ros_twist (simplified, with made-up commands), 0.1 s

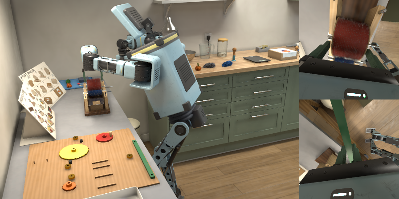R 434 -273 1005, 0 -1 -100, -99 -13 0, 19. L 556 -13 1000, 0 0 -100, -83 -56 0, 110. Base. Camera -607 1741 1620, 36 -86 -36, -93 -37 -4

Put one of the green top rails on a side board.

right_twist: {linear: {x: 0.000, y: 0.000, z: 0.000}, angular: {x: 0.00, y: 0.00, z: 0.00}}
right_gripper: {position: 0.000}
left_twist: {linear: {x: -0.020, y: 0.010, z: 0.103}, angular: {x: 0.00, y: 0.00, z: -0.18}}
left_gripper: {position: 0.070}
cmd_vel: {linear: {x: 0.000, y: 0.000}, angular: {z: 0.00}}
